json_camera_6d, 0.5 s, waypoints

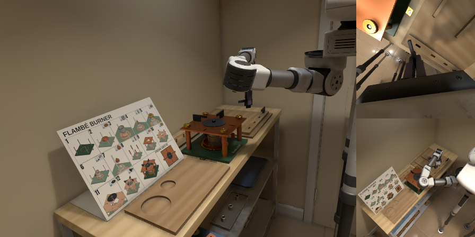R 341 -80 1154, 10 94 32, -23 -29 93, 5. Base. Camera 482, -10 -95 -31
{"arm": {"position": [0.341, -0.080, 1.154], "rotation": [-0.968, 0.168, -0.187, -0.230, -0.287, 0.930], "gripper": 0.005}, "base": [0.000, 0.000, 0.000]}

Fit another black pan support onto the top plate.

{"arm": {"position": [0.253, -0.053, 1.026], "rotation": [-0.925, -0.025, 0.379, 0.366, -0.329, 0.871], "gripper": 0.000}, "base": [0.000, 0.000, 0.000]}
